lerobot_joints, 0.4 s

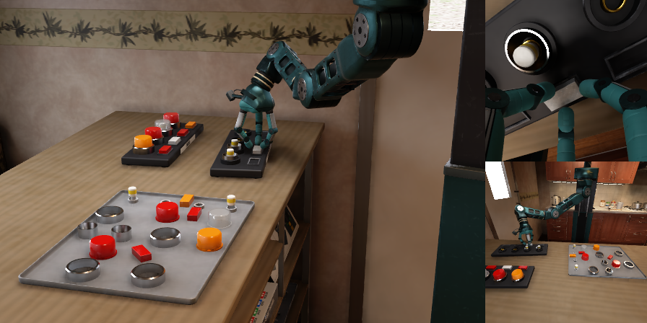R joints 44 55 50 42 -106 95, 524 -338 894, 0 0 -100, -62 -79 0, 28, tips 0 -22 151, 22 13 153, -17 10 151. Torso joints 625. Base. Camera -274 1183 1405, 46 -83 -31, -88 -48 -1
{"j1.pos": 44.5, "j2.pos": 54.8, "j3.pos": 50.2, "j4.pos": 41.6, "j5.pos": -105.6, "j6.pos": 95.1, "grip.pos": 19, "thumb_x.pos": 0.0, "thumb_y.pos": -22.3, "thumb_z.pos": 150.8, "index_x.pos": 21.8, "index_y.pos": 12.6, "index_z.pos": 153.0, "middle_x.pos": -17.2, "middle_y.pos": 9.9, "middle_z.pos": 150.8, "t1.pos": 624.7, "forward.pos": 0.0, "left.pos": 0.0, "turn_left.pos": 0.0}

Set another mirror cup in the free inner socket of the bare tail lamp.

{"j1.pos": 44.2, "j2.pos": 56.0, "j3.pos": 53.4, "j4.pos": 42.4, "j5.pos": -108.6, "j6.pos": 98.3, "grip.pos": 52, "thumb_x.pos": 0.0, "thumb_y.pos": -46.0, "thumb_z.pos": 152.8, "index_x.pos": 39.8, "index_y.pos": 22.7, "index_z.pos": 151.9, "middle_x.pos": -40.6, "middle_y.pos": 23.0, "middle_z.pos": 152.6, "t1.pos": 625.5, "forward.pos": 0.0, "left.pos": 0.0, "turn_left.pos": 0.0}
